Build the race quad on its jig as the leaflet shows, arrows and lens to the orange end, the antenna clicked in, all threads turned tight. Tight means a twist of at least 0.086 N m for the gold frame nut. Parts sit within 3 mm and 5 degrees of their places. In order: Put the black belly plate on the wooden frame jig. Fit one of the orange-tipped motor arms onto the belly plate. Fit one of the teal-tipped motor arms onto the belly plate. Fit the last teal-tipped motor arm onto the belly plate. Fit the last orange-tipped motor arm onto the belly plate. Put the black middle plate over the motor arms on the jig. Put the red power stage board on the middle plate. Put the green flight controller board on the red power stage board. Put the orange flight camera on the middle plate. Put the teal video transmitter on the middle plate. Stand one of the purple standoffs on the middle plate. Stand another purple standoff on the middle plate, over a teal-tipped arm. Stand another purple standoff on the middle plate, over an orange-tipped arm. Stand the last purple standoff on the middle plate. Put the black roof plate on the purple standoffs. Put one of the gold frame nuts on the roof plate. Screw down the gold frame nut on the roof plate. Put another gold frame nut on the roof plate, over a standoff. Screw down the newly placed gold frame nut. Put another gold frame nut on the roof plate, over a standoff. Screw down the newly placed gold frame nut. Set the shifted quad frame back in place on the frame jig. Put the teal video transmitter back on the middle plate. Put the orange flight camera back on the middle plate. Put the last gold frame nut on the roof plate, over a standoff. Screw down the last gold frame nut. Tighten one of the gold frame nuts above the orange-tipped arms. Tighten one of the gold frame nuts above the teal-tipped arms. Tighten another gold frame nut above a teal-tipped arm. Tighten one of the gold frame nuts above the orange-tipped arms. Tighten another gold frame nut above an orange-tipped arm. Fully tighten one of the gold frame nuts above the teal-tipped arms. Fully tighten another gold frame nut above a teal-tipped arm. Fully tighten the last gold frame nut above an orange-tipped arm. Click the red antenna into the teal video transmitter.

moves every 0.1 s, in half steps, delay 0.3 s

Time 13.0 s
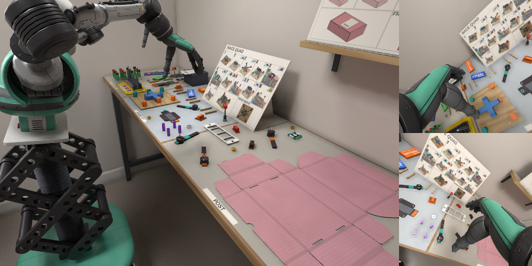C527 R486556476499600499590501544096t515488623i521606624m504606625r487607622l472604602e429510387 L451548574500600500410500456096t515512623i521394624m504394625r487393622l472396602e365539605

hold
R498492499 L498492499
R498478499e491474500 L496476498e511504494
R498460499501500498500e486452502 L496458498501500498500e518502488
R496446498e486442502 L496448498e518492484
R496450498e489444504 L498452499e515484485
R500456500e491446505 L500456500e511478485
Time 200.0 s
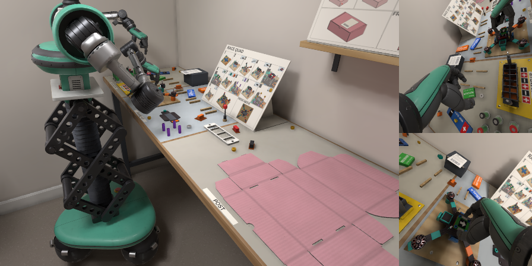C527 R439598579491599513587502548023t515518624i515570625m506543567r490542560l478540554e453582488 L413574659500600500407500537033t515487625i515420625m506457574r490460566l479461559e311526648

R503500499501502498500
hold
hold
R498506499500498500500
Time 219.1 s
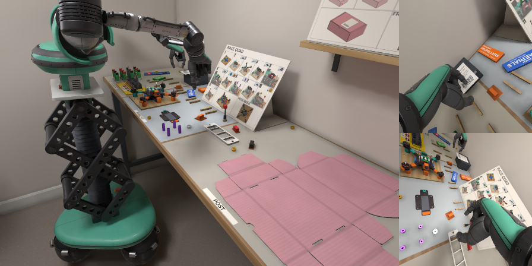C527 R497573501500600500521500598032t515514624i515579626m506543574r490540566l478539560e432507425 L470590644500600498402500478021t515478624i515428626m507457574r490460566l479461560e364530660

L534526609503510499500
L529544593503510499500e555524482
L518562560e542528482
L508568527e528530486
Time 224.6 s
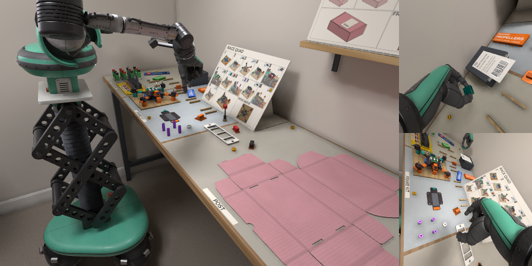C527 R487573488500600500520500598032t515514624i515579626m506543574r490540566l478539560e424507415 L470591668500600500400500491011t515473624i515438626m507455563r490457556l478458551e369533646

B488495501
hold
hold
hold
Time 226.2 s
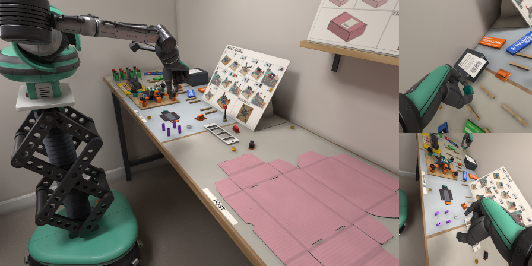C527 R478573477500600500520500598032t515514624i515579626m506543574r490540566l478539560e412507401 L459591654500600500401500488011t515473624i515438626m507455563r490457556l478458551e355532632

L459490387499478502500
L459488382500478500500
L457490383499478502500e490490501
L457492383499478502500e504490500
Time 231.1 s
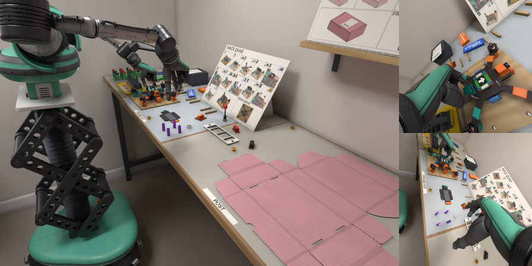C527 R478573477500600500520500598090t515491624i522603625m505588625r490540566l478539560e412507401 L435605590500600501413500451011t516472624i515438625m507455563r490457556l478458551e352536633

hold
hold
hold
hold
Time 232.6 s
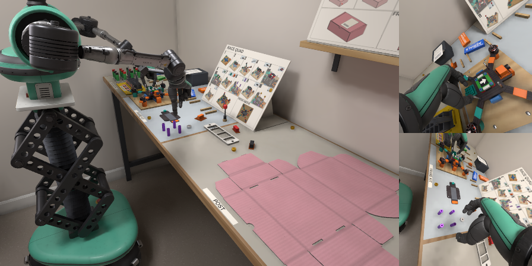C527 R479594484499600500504500600052t515514625i524580626m506583625r490540566l478539560e423522403 L435602591499600501413500451016t515476625i515434626m507455563r490457556l478458551e351535633

R498512499t500503500i500496500m500495500 L426442573500542500500t500499500m499500506r500500504
R497502501i500497499m500499499 L413460589497550501500i500501500r500500502l500500502
Rt501507499i499496499m500498499r500500499l500500499 L411468593497554501500r500500502
Rt500501500i500499500m500499500r500500501l501500500 L414472590498554499500m500500501r500500502l500500502
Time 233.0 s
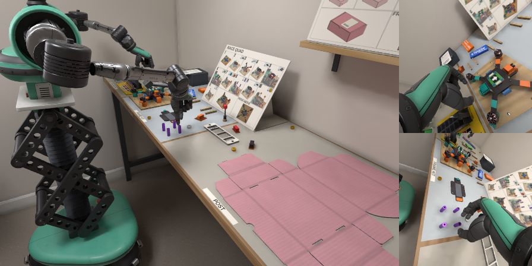C527 R480604486499600500501500600031t515523625i524569626m506569625r490540566l478539560e426531406 L429586598500600502406500465022t515479625i515427626m506457571r490459563l478460556e339528636

Rt500504499i500499500m500498500r500500499l501500500 L417472589500552500500m500500501r500500502
Rt500499500i500502500m500500501r500500501 L417472589499552502500r500501501l501500501
L426474578499546502500
L440478563500538500500
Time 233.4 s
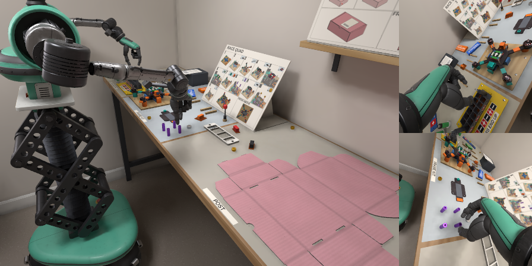C527 R479604486500600500501500600025t515527624i524566625m506568625r490540566l479539559e426531406 L410579617500600501400500502021t515478625i515428626m506457573r490459565l478460558e305527631

L457486545499526502500l500501501
L474492527499516502500e494506499
L489496512499508502500e499506502
Le501504503
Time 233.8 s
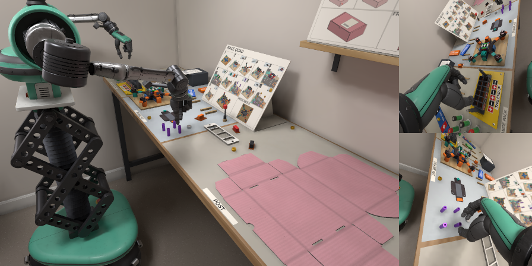C527 R479604486500600500501500600026t515527624i523567625m506568626r490540566l479539559e426531406 L395574632501600501405501532021t515478625i515428626m506457574r490460566l479460559e292527625

hold
hold
hold
hold
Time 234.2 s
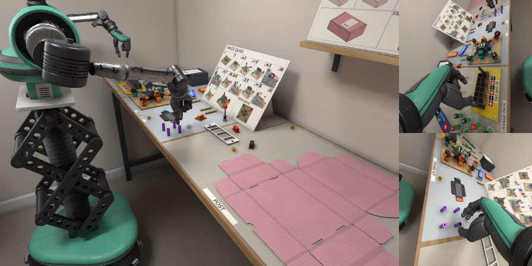C527 R480604486500600500501500600026t515527624i523567625m506568626r490540566l479539559e426531406 L393573635500600500407500537021t515478625i515428626m506457574r490460566l478461560e291528624

L500502500
L499502502
hold
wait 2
R502508501
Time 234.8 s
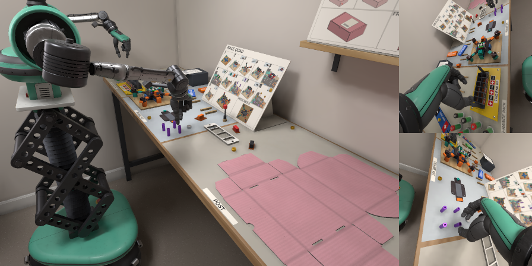C527 R480604486500600500501500600026t515527624i523567625m506568626r490540566l479539559e426531406 L393574635500600500407500537021t515478625i515428626m506457574r490460566l478461560e291528624

R503518499
R503528499
R503530499
R502526501
R500520500
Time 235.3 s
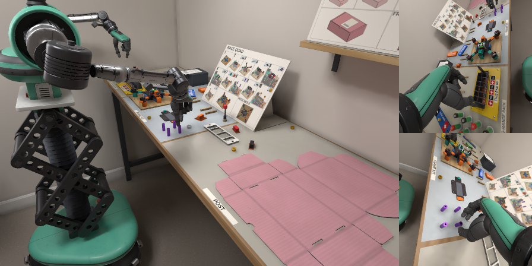C527 R480606486500600500501500600026t515527624i523567625m506568626r490540566l479539559e427532406 L392574635500600500407500537021t515478625i515428626m506457574r490460566l478461560e291528624

R500512500
hold
hold
hold
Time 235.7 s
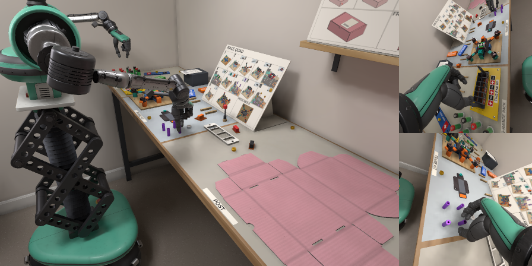C527 R480612486500600500501500600026t515527624i523567625m506568626r490540566l479539559e427535407 L392574635500600500407500537021t515478625i515428626m506457574r490460566l478461560e291528624

Rt500504500i500496500m500494500
hold
Rt500504500i500496500m500494499
Rt500504500i500496500m500494499
Ri500496500m500495500
Rt500504500i500496500m500496500
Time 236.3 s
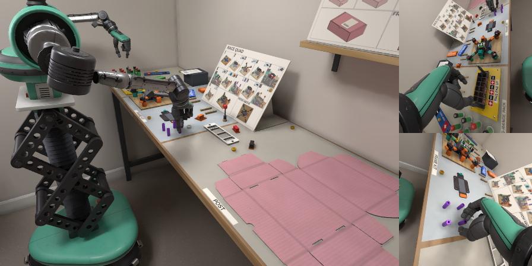C527 R480612486500600500501500600019t515529624i523565625m506563626r490540566l479539559e427535407 L392574635500600500407500537021t515478625i515428626m506457574r490460566l478461560e291528624

Rt500504500i500495500m500495500
Rt500504500i500495500m500495500
Rt500504500i500495500m500498500
Rt499499500i500495500m500501500
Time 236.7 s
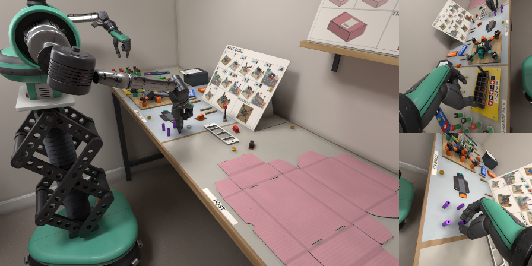C527 R480612486500600500501500600010t515533624i523560625m506557625r490540566l479539559e427535407 L392574635500600500407500537021t515478625i515428626m506457574r490460566l478461560e291528624

Rt500504498i500499499m500497498r500500499
Rt501508497i499498498m499495497r500500497l500500498
Rt501507498i499499499m499496498l500500497
Rr500500497
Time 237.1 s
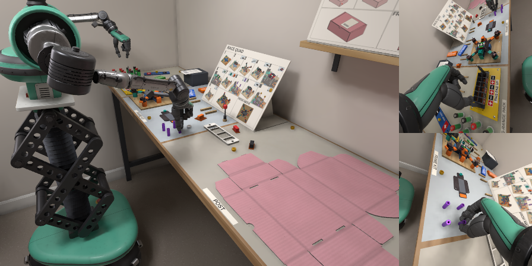C527 R480612486500600500501500600005t515535625i524555626m507555626r490540566l479539559e427535407 L392574635500600500407500537021t515478625i515428626m506457574r490460566l478461560e291528624

Rt500505499r500500497l501500497
Ri499496499m500497499r500500497
Rl500501498
R500492500
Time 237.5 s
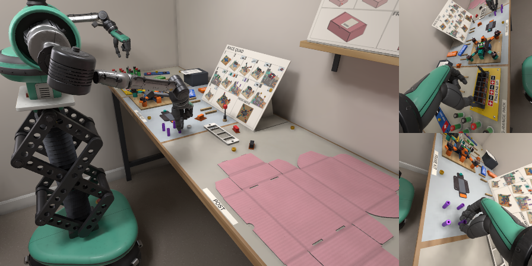C527 R480612486500600500501500600003t516537624i524556626m506554625r490540563l479539557e427535407 L393574635500600500407500537021t515478625i515428626m506457574r490460566l478461560e291528624

R500482500r500501499l500501499
R499464502
R496442507
R481434531500502500500r500501499
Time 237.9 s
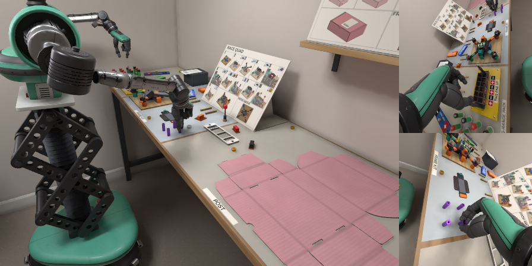C527 R480612486500600500501500600003t516536624i523556626m506554625r490540560l479540554e427535407 L393574635500600500407500537021t515478625i515428626m506457574r490460566l478461560e291528624

R464440567499506502500
R450452596499508502500
R442464610498510504500
R439472612500512504500
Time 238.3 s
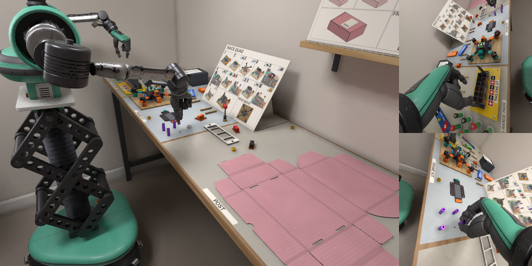C527 R479601489500600500501500600003t516536624i523556626m506554625r490541560l479540554e427531406 L393574635500600500407500537021t515478625i515428626m506457574r490460566l478461560e291528624

R438474614501512503500
R438472614501512503500
R440472615499512502500e548564588
R440472615499510502500e547554601
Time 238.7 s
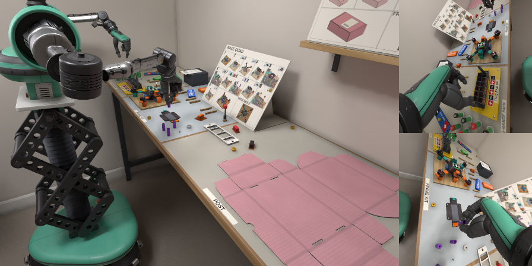C527 R467593511498600499508501600003t516536624i523556626m506554625r490541559l479540554e432541412 L392574635500600500407500537021t515478625i515428626m506457574r490460566l478461560e291528624

R440472615501510503500
R439474612501512503500
R440474611501512503500
R444478602501510503500
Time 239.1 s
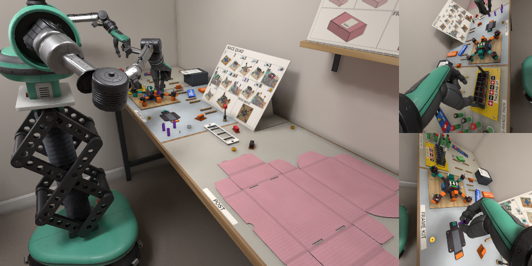C527 R454587535497600499516502599003t516536624i523556626m506554625r490541559l479540554e442555430 L393573635500600500407500537021t515478625i515428626m506457574r490460566l478461560e291528624

R452486588499508502500
R464504562500506500500t499506498r499501499l500501499
R479528534t499505499m500498500
R492540514
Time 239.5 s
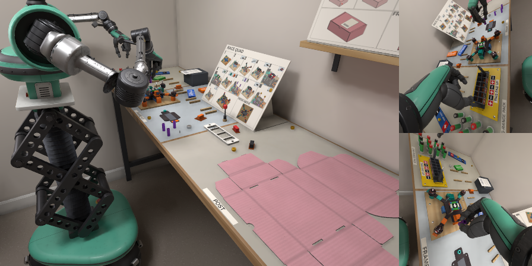C527 R441581559494600499524502597003t516536624i523556626m506554625r490541559l479540554e448562456 L392574635500600500407500537021t515478625i515428626m506457574r490460566l478461560e291528624

R498536504
R500522500t500505498
R500510500
hold
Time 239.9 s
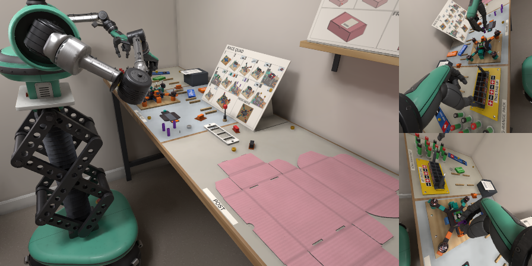C527 R436586568494600499527503596004t515536624i523555626m506554626r490542558l478541553e447565466 L392574635500600500407500537021t515478625i515428626m506457574r490460566l478461560e291528624

hold
hold
hold
R503498499502500496500
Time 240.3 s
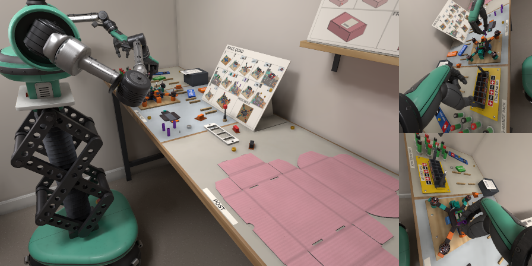C527 R436589568494600499527502596003t515536624i523555626m506554626r490542558l478541553e447566465 L392574635500600500407500537021t515478625i515428626m506457574r490460566l478461560e291528624

R504500500505500491500
R504502500505502491500
R504504502504502493500
hold
hold
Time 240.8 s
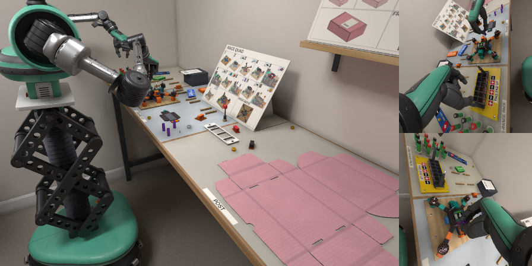C527 R437589568497600501527500596003t515536624i523555626m506554626r490542558l478541553e446566465 L392574635500600500407500537021t515478625i515428626m506457574r490460566l478461560e291528624

hold
R500506500i500497498m500497498
R501512498499500497500
R501516498
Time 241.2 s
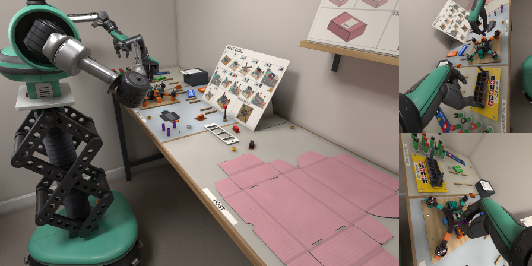C527 R437589569500600503528497596003t515536624i523555626m506554626r490542558l478541553e446566464 L392574635500600500407500537021t515478625i515428626m506457574r490460566l478461560e291528624

R500518500
R500518500
R500514500
hold
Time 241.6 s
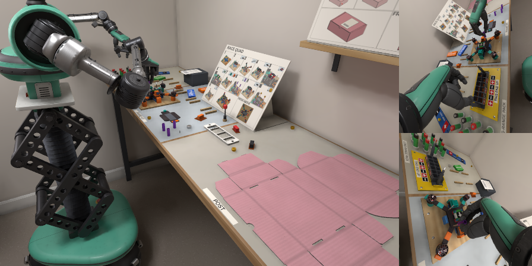C527 R437592569502600502528497596003t515536624i524555625m506554625r490542558l478541553e446567464 L392574635500600500407500537021t515478625i515428626m506457574r490460566l478461560e291528624

R500502500
hold
hold
R499506502496500500500
